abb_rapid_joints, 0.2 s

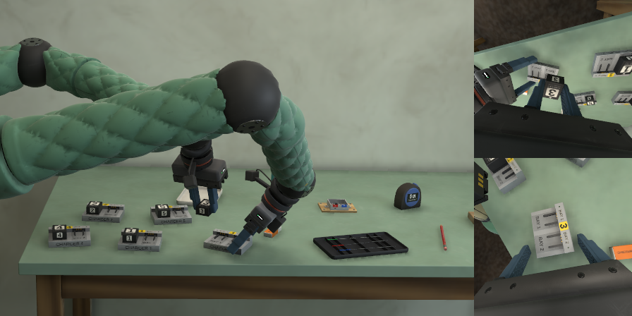R joints -54 126 26 94 153 -59 76, 745 -431 22, -14 57 -81, 97 23 0, 92. L joints 102 -11 -98 86 -99 88 -69, 662 -385 120, 37 9 -92, -23 97 0, 31. Torso joints 541. Camera -676 -1390 703, 79 55 -27, 58 -82 4
T_ROB_R: MoveAbsJ [-53.5,125.7,25.9,94.5,152.9,-58.8,75.8], vmax, fine, tool0;
T_ROB_R: g_MoveTo 92.3;
T_ROB_L: MoveAbsJ [101.9,-11.5,-98.0,85.5,-99.2,88.0,-69.3], vmax, fine, tool0;
T_ROB_L: g_MoveTo 31.0;
Set_torso [540.9];

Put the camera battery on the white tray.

T_ROB_R: MoveAbsJ [-51.9,125.2,25.7,93.5,152.8,-61.2,76.0], vmax, fine, tool0;
T_ROB_L: MoveAbsJ [101.5,-9.1,-98.4,85.4,-99.5,87.0,-71.6], vmax, fine, tool0;
T_ROB_L: g_MoveTo 21.4;
